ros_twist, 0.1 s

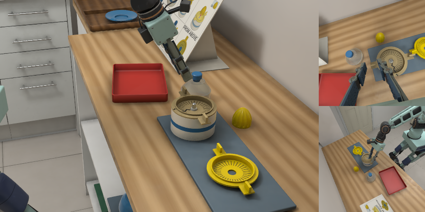R 582 183 1016, 45 14 -88, 31 -95 1, 37. Camera 529 -868 1526, -1 86 -51, 100 2 2

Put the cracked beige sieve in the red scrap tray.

twist: {linear: {x: 0.006, y: 0.001, z: -0.024}, angular: {x: 0.00, y: 0.00, z: 0.00}}
gripper: {position: 0.037}
